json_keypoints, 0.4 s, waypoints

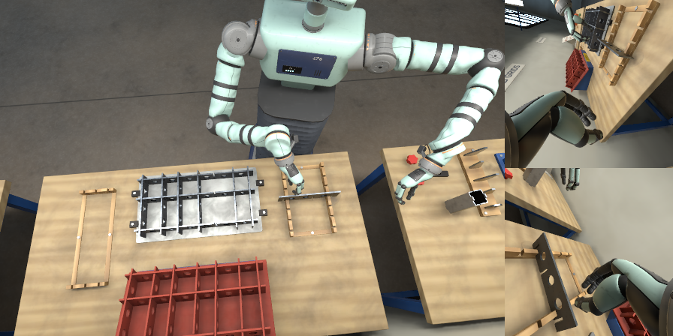R 479 28 130, 19 6 -98, 73 66 18, 17, tips 13 24 105, 18 54 105, 3 54 105. L 479 387 177, 53 20 -82, -47 87 -10, 17, tips 12 -24 105, 18 -54 106, 3 -54 105. Base. Camera 791 -71 1069, -36 -5 -93, -16 99 0
{"right": {"points": [457.1, 21.4, 247.7, 465.9, 15.8, 126.7, 493.0, 40.3, 133.2], "thumb": [12.9, 24.3, 104.7], "index": [17.7, 54.1, 105.3], "middle": [3.2, 53.9, 105.1]}, "left": {"points": [414.4, 362.8, 275.8, 469.7, 403.2, 175.5, 487.4, 370.6, 179.1], "thumb": [12.5, -24.1, 104.8], "index": [17.7, -54.3, 105.7], "middle": [2.8, -53.6, 104.9]}, "base": [0.0, 0.0, 0.000]}

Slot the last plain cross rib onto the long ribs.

{"right": {"points": [473.6, 86.4, 241.4, 460.9, 80.4, 120.8, 496.3, 92.4, 122.3], "thumb": [12.9, 24.4, 104.7], "index": [17.7, 54.5, 105.3], "middle": [3.2, 54.0, 105.1]}, "left": {"points": [414.3, 363.1, 275.7, 469.6, 403.6, 175.4, 487.5, 370.6, 179.1], "thumb": [12.5, -23.9, 104.9], "index": [17.6, -54.9, 105.7], "middle": [2.8, -53.7, 104.9]}, "base": [0.0, 0.1, 0.000]}
